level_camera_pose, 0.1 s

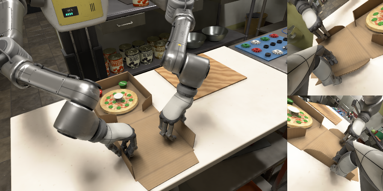R -110 552 447, 0 100 0, 87 0 48, 0, tips 17 38 133, 23 51 134, 5 52 134, -12 52 132. L 65 556 542, 14 98 11, 77 -18 61, 48, tips 13 -16 134, 25 -77 135, 6 -81 134, -11 -78 131. Base. Camera 579, -5 60 80, 100 8 0
R473638362500600500587500548000t500500500i500500500m500500500r500500500 L516639385514598511577482561048t500500500i500500500m500500500r500500500 B500500500

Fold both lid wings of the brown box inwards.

R473638362500600500588500548000t503530486i497484492m500493497r500495497 L516639385513598511578483561047t500496500i501495501m500497501
